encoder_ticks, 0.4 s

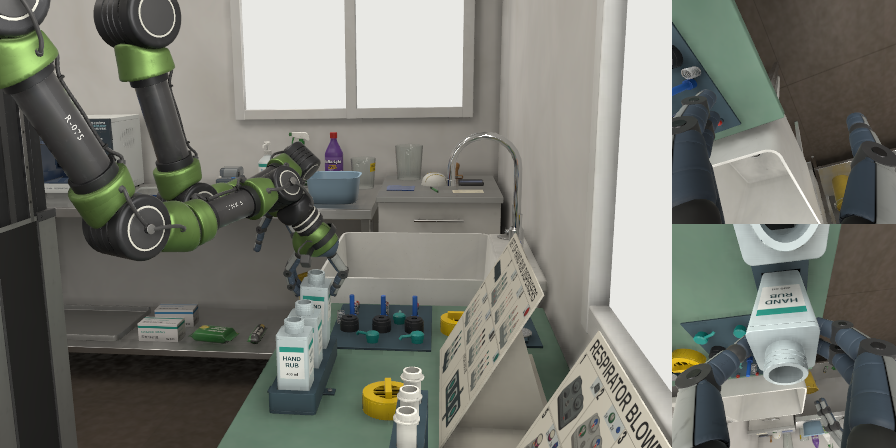R joints -62 23 75 -25 -66 -109, 382 321 163, -7 32 -94, -100 -4 7, 53, tips 0 -35 145, 12 35 147, -12 35 146. L joints 60 8 97 -42 -105 -97, 231 626 165, 0 0 -100, -91 43 0, 126, tips 0 75 145, 12 -74 147, -12 -74 147. Torso joints 759. Base. Camera 667 -1071 592, -17 96 -20, 99 17 -2
1342,2311,2897,1761,1297,809,53,0,-35,145,12,35,147,-12,35,146,2733,2139,3157,1576,858,950,126,0,75,145,12,-74,147,-12,-74,147,759,0,0,2048

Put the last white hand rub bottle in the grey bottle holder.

1316,2327,2860,1706,1291,831,38,0,-21,142,12,23,145,-12,23,145,2733,2139,3157,1576,858,950,126,0,75,145,12,-74,147,-12,-74,147,759,0,0,2048
